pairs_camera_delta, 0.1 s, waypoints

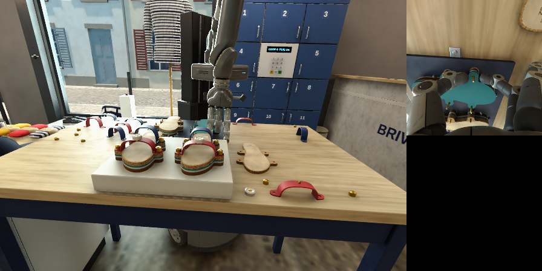R 58 -25 778, -5 92 38, -5 38 -92, 22, tips 0 -23 158, 30 118 163, 0 21 161, -30 117 163. Base. Camera 284, 3 -93 -36

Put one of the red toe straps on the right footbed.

rotation rx=-0.3 ry=-0.1 rz=+0.1 grip=+1 thumb thumb_x=+0 thumb_y=+0 thumb_z=+0 index index_x=+0 index_y=+5 index_z=-4 middle middle_x=+0 middle_y=+0 middle_z=+0 ring ring_x=+0 ring_y=+6 ring_z=-4 | base forward=+1 left=+0 turn_left=+0.1
